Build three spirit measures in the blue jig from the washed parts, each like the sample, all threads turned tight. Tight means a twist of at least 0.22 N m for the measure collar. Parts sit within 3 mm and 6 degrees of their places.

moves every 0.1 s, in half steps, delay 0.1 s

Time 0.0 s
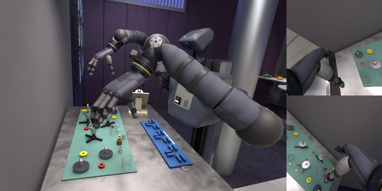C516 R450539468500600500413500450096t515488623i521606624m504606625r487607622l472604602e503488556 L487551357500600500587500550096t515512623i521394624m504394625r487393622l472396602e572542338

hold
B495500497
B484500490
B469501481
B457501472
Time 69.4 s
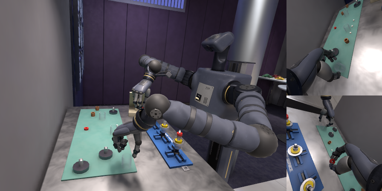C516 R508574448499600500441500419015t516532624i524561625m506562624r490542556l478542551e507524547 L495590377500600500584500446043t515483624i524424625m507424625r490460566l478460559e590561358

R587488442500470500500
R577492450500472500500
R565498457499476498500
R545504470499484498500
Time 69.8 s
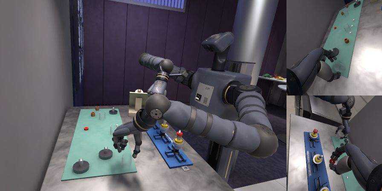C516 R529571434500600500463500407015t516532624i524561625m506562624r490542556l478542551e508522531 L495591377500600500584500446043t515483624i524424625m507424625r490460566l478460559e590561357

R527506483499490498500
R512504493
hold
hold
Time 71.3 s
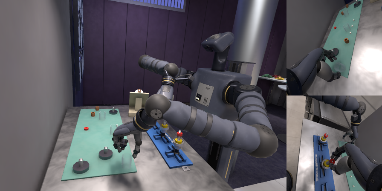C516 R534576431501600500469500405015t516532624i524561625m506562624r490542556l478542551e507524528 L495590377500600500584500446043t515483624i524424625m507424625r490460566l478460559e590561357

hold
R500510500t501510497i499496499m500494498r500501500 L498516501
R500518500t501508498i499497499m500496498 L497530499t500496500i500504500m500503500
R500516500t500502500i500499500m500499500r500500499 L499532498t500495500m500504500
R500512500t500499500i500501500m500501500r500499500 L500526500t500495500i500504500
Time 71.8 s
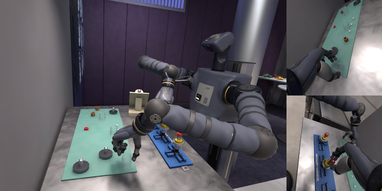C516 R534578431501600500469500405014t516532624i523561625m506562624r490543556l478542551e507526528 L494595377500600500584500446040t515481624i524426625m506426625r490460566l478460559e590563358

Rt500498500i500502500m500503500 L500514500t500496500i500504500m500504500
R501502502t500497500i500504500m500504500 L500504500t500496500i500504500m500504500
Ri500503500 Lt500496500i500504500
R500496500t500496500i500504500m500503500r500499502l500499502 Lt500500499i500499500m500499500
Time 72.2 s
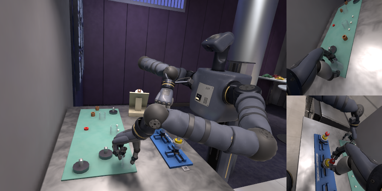C516 R534579431501600500469500405022t516529624i524565625m506566625r490542556l478542550e506527528 L494597377500600500584500446032t515477625i524430625m506430625r490460566l478460559e591564358

R500480500i500504500m500503500r500499504l501497503 Lt500494499i499502500m500501500r500500499
R498466501t499497500l500499504e507476503 Lt501488497i499505499m500504499r500500497l501500498
R487464501501502502500r500499506l501498504 Lt501484496i499508498m499507498
R472474503500506500500m500501501l501499505 L501496502r500500497l501500497
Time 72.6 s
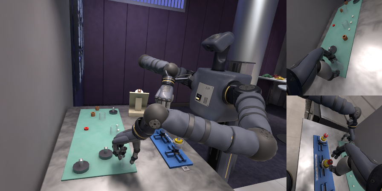C516 R534574431500600500469500405028t515526624i524568625m507569625r490541560l478540554e507524528 L494597377500600500584500446030t515475624i524430625m506430625r490460564l479460558e591564358

R443492507500510500500i500501501r500500504 L503486501i499509498m500508498r500500497
R415506507500516500500r500500502l500500503 L507472503t502486497l500500498
R402516509500520500500r500500502 L523460511r500500497l500500498
R396520510500520500500e495518522 L542454519i499508498l500500498
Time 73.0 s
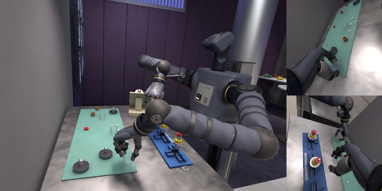C516 R516574433500600500458500409030t515525624i524569626m507570626r490540565l478539559e506526534 L497592378500600499584500446029t515475624i524431625m506431625r490460561l479460555e593562357

R396522510500520500500e496516517 L561448526r500499497l500499498
R395524508499522503500e495520510 L571444531
R393526509499522503500e494522506 L576444533r500499498l500499498
R394528511500520500500e496520500 L578448535
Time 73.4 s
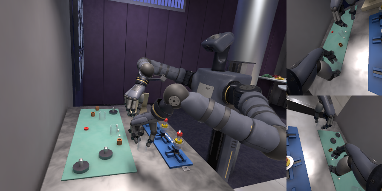C516 R492579435500600500444500417030t515525624i524569626m507570626r490540566l478539559e505530536 L512580384499600499584500446029t515475624i524431625m506431625r490459558l478459553e604558352

R393528509500520500500 L579450536
R395530508499522503500 L581454537r500499499l500499499
R396530507499522503500 L583458536e558476490
R398532509498520501500 L582462534e557476493
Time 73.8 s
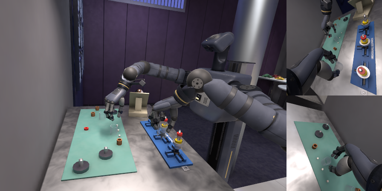C516 R468586437501600500431501427030t515525624i524569626m507570626r490540566l478539559e504536533 L530570392499600499584500446029t515475624i524431625m506431625r490458557l478458551e616553350

R398532509498520501500 L574474532r499499499e550480497
R398534509501520502500 L559488527
R407532505501518502500 L539502518
R422530503499516503500 L520510509
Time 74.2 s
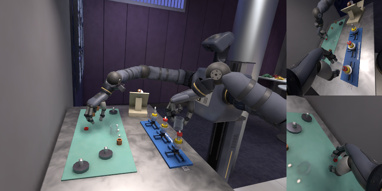C516 R446593439501600501421501438030t515525624i524569626m507570626r490540566l478539559e504542524 L543567398499600499584500446029t515475624i524431625m506431625r490458556l478458551e627550349

R447524502499512503500 L507508503
R471518502498506501500 L501504502502502499500
R487508498498502501500 L501500502
R497502499
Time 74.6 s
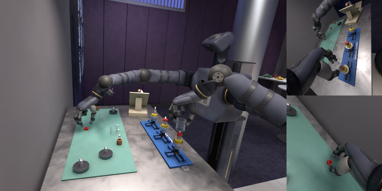C516 R438598440501600500418500443030t515525624i524569626m507570626r490540566l478539559e505546518 L544568399500600500584500446029t515475624i524431625m506431625r490458556l478458551e628551349

hold
hold
hold
R500500500 L499512498
L501526497
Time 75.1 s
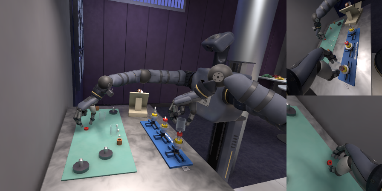C516 R438597440500600500418500443030t515525624i524569626m507570626r490540566l478539559e505546519 L544568399500600500584500446029t515475624i524431625m506431625r490458556l478458551e628551349

L501540497
L502546499
L500538500
L500526500
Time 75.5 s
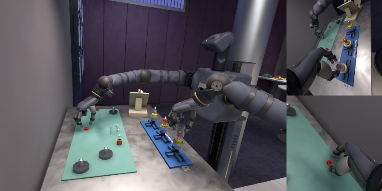C516 R438597439500600500418500443030t515525624i524569626m507570626r490540566l478539559e505546519 L544577398500600500584500446029t515475624i524431625m506431625r490458556l478458551e631552350

L500518500
L501516502
L500514500
L500512500
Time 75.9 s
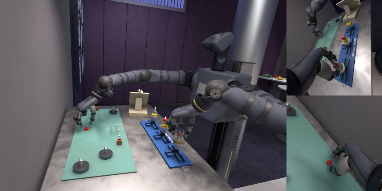C516 R438598439500600500418500443030t515525624i524569626m507570626r490540566l478539559e505546519 L544581398500600500584500446029t515475624i524431625m506431625r490458556l478458551e632552350

hold
hold
R500514500
R500526500 Lt502488498i499506499m500506498r500499500
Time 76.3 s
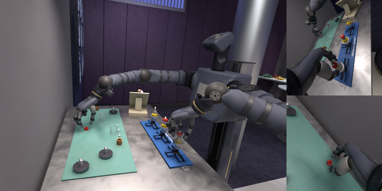C516 R438597440500600500418500443030t515525624i524569626m507570626r490540566l478539559e505546519 L544582398500600500584500446029t515475624i524431625m506431625r490458556l478458551e633552350

R500526500 Lt502489498i499505499m500505498
R500520500t500503501i500494500m500495500 Lt502490498
R500512500m500494500 Lt501490498i499504499m499504498
R500506500t500504500i500494499m500494499 Lt501491498
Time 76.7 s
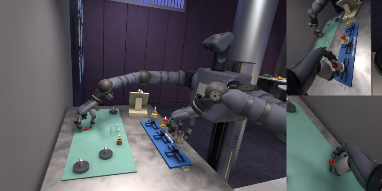C516 R438603440500600500418500443028t515525624i524568626m507569626r490540566l478539559e505549518 L544582398500600500584500446029t515476624i524431625m507431625r490457556l478458551e633552350

Ri500496499m500498499 Lm500504499
Rt501507498i499495499m500497499r500500499l501500499 Lt501494499i500503500m500503500
Rt501510498i499496499m500497499r500500497l501500497 L499500498t500498500i500501500m500501500
Rt501509498 L499498498t500501500i500499500m500499500
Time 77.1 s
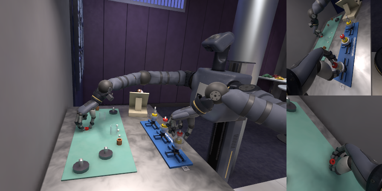C516 R438603440500600500418500443018t515529624i523561625m507562625r490540565l479539559e505549518 L544582398500600500584500446030t515476624i524431625m506431625r490457556l478458551e633552350

Ri500497499m500498499r500500497l501500497 Lt500502500i500498500m500498500
R498502501t501508498m500497499r500500497l501501497e500492500 Lt500503500i500497500m500497500e502500499
R501488502 Lt500503500i500497500m500497500
R508474502500498500500r500500497l500500498 L498496501t500504500i500497500m500497500r500501502l500501501
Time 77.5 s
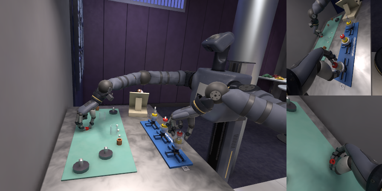C516 R438603440500600500418500443015t515531624i523560625m507562624r490540562l479539555e505548518 L544582398500600500584500446034t515478624i524429625m506429625r490457556l478458551e633552350

R530464507500494500500l500500498 L501480502t500504500i500497500m500497500r500500504l501502505
R556460515500488500500r500501497 L501462502m500497500r500501504l500501503
R577458523500482500500t500506499l500501498 L498454504i500498500r500503504l501502504
R591458526500480500500e497464579 L490456506r500502504l501502503
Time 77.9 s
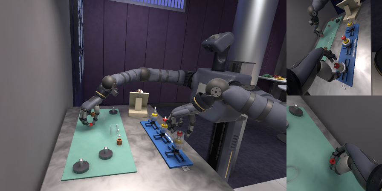C516 R447595442500600500422500437014t515532624i524560625m507562625r490541558l479540553e504542531 L544577398500600500584500446043t515483624i524425625m506424625r490458560l478460555e630552349

R597460527500480500500i499497500m499496499r500501498l500501499e502464576 L467472518r500502504
R599464528501478497500e505472570 L442490528r500500502l500500502
R598466526501476497500t500505499m500497500r499502499l500501500e507476557 L421502539r500500502
R598466526501478497500t500503499i500499499m500499499r499501501l500500501e509478553 L409510547l500500501
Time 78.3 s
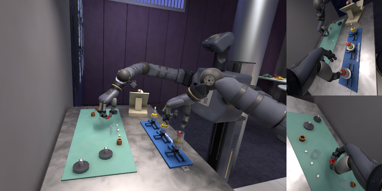C516 R469586448499600500433499426014t515532624i523560625m506561625r490542556l479541551e505535546 L535571403500600500584500446044t515483624i524424625m506424625r490460564l479462558e613554350

R601466527501478497500t500502499m500499499r500500502l500500502e510480548 L404514550r500500502l500500501
R601466527501478497500t500501500i500499500r500499503l501499503e511482545 L404516550
R601466527500478500500i500499500m500499500r500499503l501499503e512482539 L405520549
R603470526502476499500t500504499i500497499m500498499e513480537 L405522549
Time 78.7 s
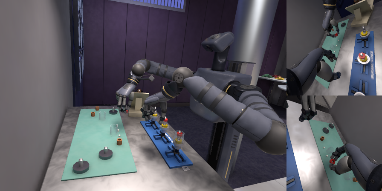C516 R488580453500600500445499417015t515531624i524561625m506562624r490542558l478541553e506532554 L516574412501600500584500445044t515483624i524424625m506424625r490460566l478462559e595556355

R603472526501476497500t500504499i500498499m500499500 L405524549
R601472527501478497500t500503499i500499500 L405526549
R591478526501480497500t500502499r500500501 L405530549
R578486520502482499500t500501500l500500501 L408534545
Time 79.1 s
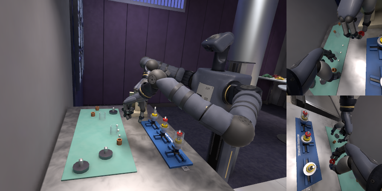C516 R513573460500600500461500408015t515531624i524561625m506562625r490541561l479540555e510528563 L492580425501600500584499446044t515483624i524424625m506424625r490460566l478461559e571559369

R555496513502486499500i499499500m500499500r500500502 L416536540e443504556
R533502508499492498500l500500501 L433538532e455504549
R517502504l500500501 L456532520e476506529
Rr500499501 L479526511e491508512
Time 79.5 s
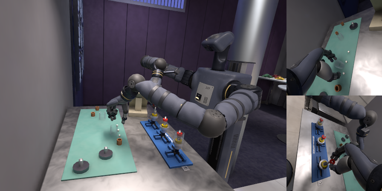C516 R523572463500600500469500405016t515530624i523561626m506562625r490541562l478540556e510527564 L477587433501600500584499445044t515483624i524424625m506424625r490460566l478461559e562559379

R502498499502500499500t500501500l501500501 L492512502e499506503
Le499508503
Ri500500499m501500500r500500501
Rl500500501
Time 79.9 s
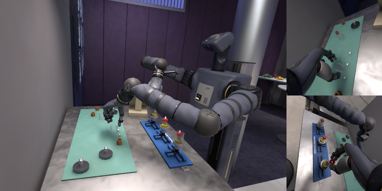C516 R524572463500600500469500405016t515530625i523560626m506562625r490540563l479540557e510527564 L474590434500600500584500446044t515483624i524424625m506424625r490460566l478461559e560561381

L500500500
hold
hold
R502508499
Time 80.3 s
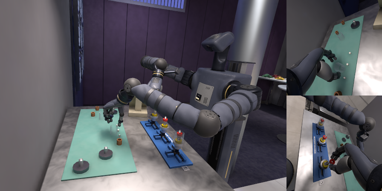C516 R524572463500600500469500405017t515530625i523561625m507562625r490541564l479540558e510527564 L474590434500600500584500446044t515483624i524424625m506424625r490460566l478461559e560561381

R504514500i500500501r500500501
R504516500
R502514499
R500508500
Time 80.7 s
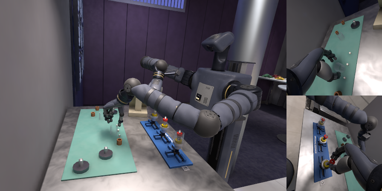C516 R525575463500600500469500405017t515530625i523562626m507563625r490541565l479540558e510528564 L474590434500600500584500446044t515483624i524424625m506424625r490460566l478461559e560561381

hold
hold
R500508500 L499516498
R500516500 L498530497t500496500i500504500m500504500
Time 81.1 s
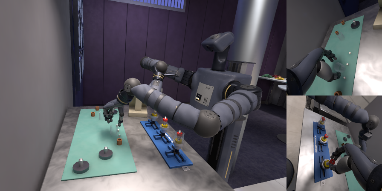C516 R524576463500600500469500405017t515530625i523561626m507563625r490541565l479540558e510529564 L474591434500600500584500446044t515483624i524424625m506424625r490460566l478461559e560562381

R500518500t500501500e500502500 L498534497t500495500i500505500
R500514500t500499500i500501500m500501500 L500526500t500495500i500505500m500504500
Rt500498500i500503500m500503500 L502514499t500495500i500505500m500504500
Rt500496500i500504500m500504500 L502504499t500496500i500505500m500504500
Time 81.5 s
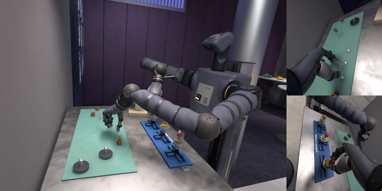C516 R524579463500600500469500405018t514529625i523562626m507563625r490541565l479540558e509530564 L474597434500600500584500446035t515478624i524429625m506428625r490460566l478461559e561565381

Rt500495500i500507500m500505500 Lt500496500i500505500m500504500
R500498500t500498500i500504500m500502500l500500501 Lt500501500i499500500m500504500
R500484500t501491500i500510500m500509500r500500501 Lt501494499i499503499m500501500r500500499
R498468501i500509500m500509500 Lt501488497i499506498m500503498r500500497l501499498
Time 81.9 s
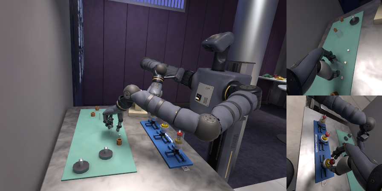C516 R524579463500600500469500405028t514525625i523568626m507568625r490541565l479540558e510530564 L474597434500600500584500446031t515477625i524431626m506431625r490460566l478461559e561565381

R491464501l500499501 Lt501484496i499507498m500504498l501499497
R480468503 L500498500t501488498i500506499m500504499r500500497
R458484507 L503484501t501489498i499507499m500505499r500500497l501499498
R434498510m499500500 L508466502r500500497l501499498
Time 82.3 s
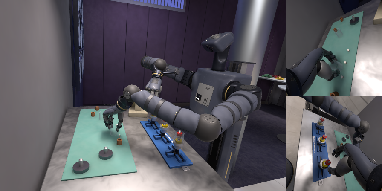C516 R522572463500600500469500405044t515517625i523577626m507576625r490540566l478539560e511527565 L474597433500600500584500446029t515475624i524431625m506431625r490460563l479460557e561565381

R417510514i500499500 L531452500r500500497l500500498
R406516515e502520518 L555444497t501488497r500500497l500500498e523474465
R403518515e501520513 L575444496i499508498l500500498e537474456
R402520513e498520504 L587448496t501486497m500506498r500499498l500499498
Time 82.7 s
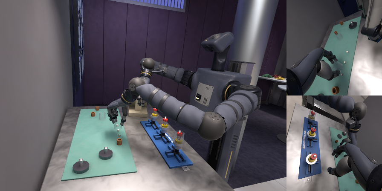C516 R502574466501600500469500405044t515517625i523576626m506577625r490540566l478539560e511533569 L482586433499600500584500446029t515475624i524431626m506431625r490460559l479460554e566559374

R402524513 L591454496t502484496i499509498m500507498r500499498l500499498
R402524516 L592456497
R403526515 L595458498r500499499l500499499
R405526514 L597462497
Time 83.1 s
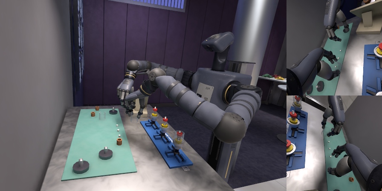C516 R480579470501600500469501405044t515517625i523576626m506577625r490540566l478539560e509538568 L503576432499600500584501446029t515475624i524432626m506432625r490459557l478459551e577556364

R405528514 L598466496
R406530515e489516471 L597468497r499499499
R418528513 L588476498e550480471
R434524510 L573484497
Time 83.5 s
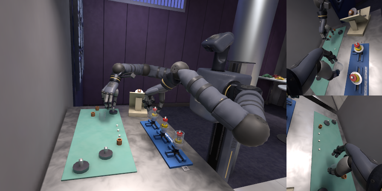C516 R461585472501600500470501405044t515517625i523576626m506577625r490540566l478539560e507542563 L522569432499600500584501446029t515475624i524432626m506432625r490458556l478458551e585554359

R455522507 L551494499
R474518504 L531504500
R489510502 L513504499
hold
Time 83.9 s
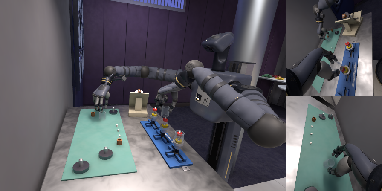C516 R450590474501600500469500405044t515517625i523576626m506577625r490540566l478539560e506545558 L534568431499600500584500446029t515475624i524432626m506432625r490458556l478458551e593552355

hold
hold
hold
hold
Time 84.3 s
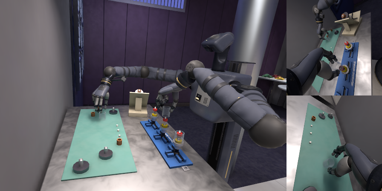C516 R450591474500600500469500405044t515517625i523576626m506577625r490540566l478539560e506545558 L534568431500600500584500446029t515475624i524432626m506432625r490458556l478458551e593552355

hold
L502514499
L502528499
L501538497
L500544500
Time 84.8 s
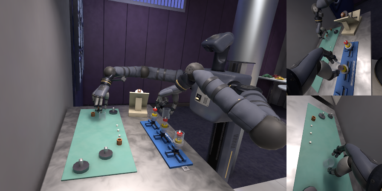C516 R450590474500600500469500405044t515517625i523576626m506577625r490540566l478539560e506545558 L534571431500600500584500446029t515475624i524432626m506432625r490458556l478458551e594553355

L500538500
L500526500
L500520500
L500516500
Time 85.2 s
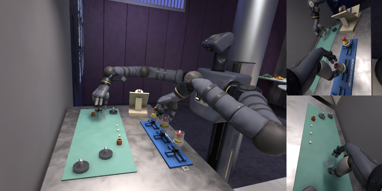C516 R450590474500600500469500405044t515517625i523576626m506577625r490540566l478539560e506545558 L534579431500600500584500446029t515475624i524432626m506432625r490458556l478458551e596557354

L500512500
L501512502
hold
hold
